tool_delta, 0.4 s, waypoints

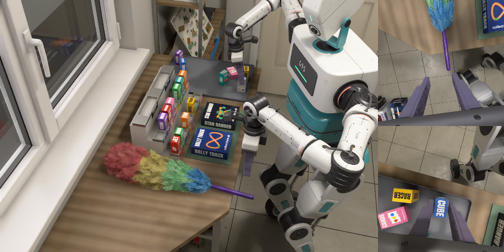R 242 1185 1624, 21 98 -3, -13 0 -99, 34. L 191 1058 960, 0 100 0, 25 0 97, 50. Base. Camera 1255, 0 67 74, 100 1 0

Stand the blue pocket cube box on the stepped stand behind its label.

R497499510500500500500 L500500500 B500500500
